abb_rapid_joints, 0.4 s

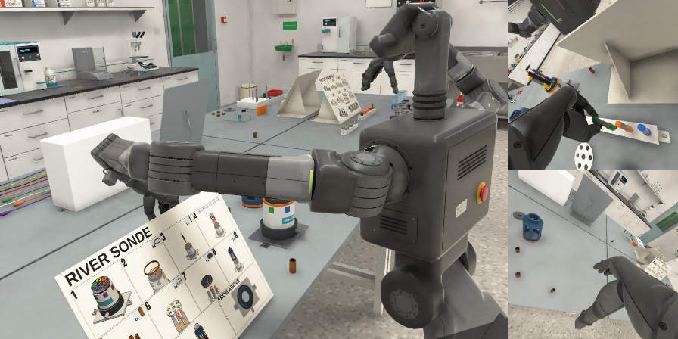R joints 111 82 -60 105 -90 101 -158, 382 -439 386, 0 0 -100, 100 0 0, 96, tips 15 -12 123, 21 106 124, 4 106 125, -13 107 122, -28 104 102. L joints 105 47 -114 57 136 -102 -122, 484 364 144, 0 0 -100, 64 77 0, 1, tips 15 -34 124, 16 -57 126, 6 -44 68, -10 -41 60, -21 -41 54. Torso joints 262. Base. Camera -345 830 626, 69 -64 -34, -69 -72 -3
T_ROB_R: MoveAbsJ [110.5,82.5,-59.7,104.8,-89.7,100.5,-158.3], vmax, fine, tool0;
T_ROB_R: g_MoveTo 96.0;
T_ROB_R: Set_thumb [15.0,-12.0,123.1];
T_ROB_R: Set_index [21.1,105.7,124.2];
T_ROB_R: Set_middle [4.0,106.2,125.3];
T_ROB_R: Set_ring [-12.5,106.7,121.6];
T_ROB_R: Set_little [-28.1,104.4,102.2];
T_ROB_L: MoveAbsJ [105.2,47.4,-113.8,56.9,136.1,-102.0,-122.3], vmax, fine, tool0;
T_ROB_L: g_MoveTo 1.2;
T_ROB_L: Set_thumb [15.2,-34.1,123.9];
T_ROB_L: Set_index [15.9,-56.8,125.9];
T_ROB_L: Set_middle [6.2,-43.8,67.9];
T_ROB_L: Set_ring [-9.7,-40.7,60.0];
T_ROB_L: Set_little [-21.1,-40.5,54.5];
Set_torso [262.1];
Set_base [0.0,0.0,0.0];

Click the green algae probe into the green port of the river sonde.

T_ROB_L: MoveAbsJ [105.4,47.4,-113.6,57.8,136.1,-101.9,-121.6], vmax, fine, tool0;
T_ROB_L: g_MoveTo 0.0;
T_ROB_L: Set_thumb [16.0,-40.4,122.3];
T_ROB_L: Set_index [17.0,-49.2,123.5];
T_ROB_L: Set_middle [6.2,-43.8,65.3];
T_ROB_L: Set_ring [-9.7,-41.6,57.5];
T_ROB_L: Set_little [-21.0,-40.7,52.7];
